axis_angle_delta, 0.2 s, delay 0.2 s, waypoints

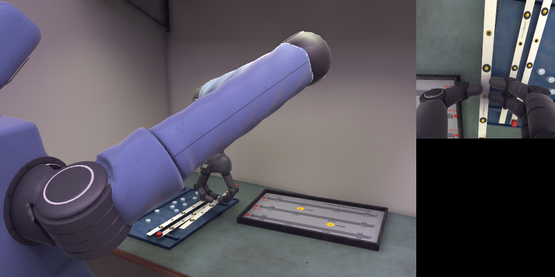R 762 -150 65, 0 0 -100, 6 100 0, 10, tips 0 -17 159, 15 15 160, -15 15 160. Base. Camera -411 -719 635, 86 44 -26, 44 -90 -3

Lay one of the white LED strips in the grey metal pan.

position: 0.9 -4.8 0.3; rotation: 0.05 0.02 1.00 15.9; gripper: 0.0; thumb: 0.0 0.6 -0.3; index: 0.0 -0.4 -0.2; middle: 0.0 -0.5 -0.2
base: 0.0 0.0 0.0
